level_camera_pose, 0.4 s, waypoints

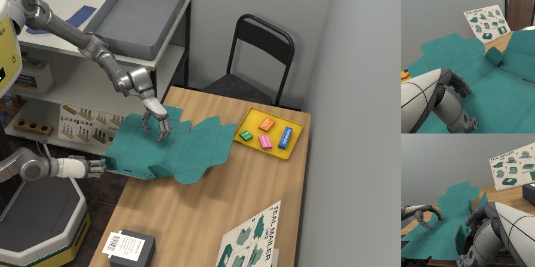R -326 1290 1097, 33 59 74, 93 -7 -36, 67, tips 12 10 134, 25 92 136, 6 92 135, -12 92 131. L -123 1342 1287, -13 94 -32, -85 6 52, 52, tips 13 -18 134, 25 -87 135, 7 -87 135, -12 -89 132. Base. Camera 2137, 4 72 70, 100 -5 0
R418823524533559574593493464067t500500500i500500500m500500500r500500500 L469836572487594468415506552052t500500500i500500500m500500500r500500500 B500500500

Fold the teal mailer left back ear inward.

R423816536517577562598493483065t500502500i500500501m500499501r500498500 L476824581468589469413486548059t499506500i500498500m500497500r500501500
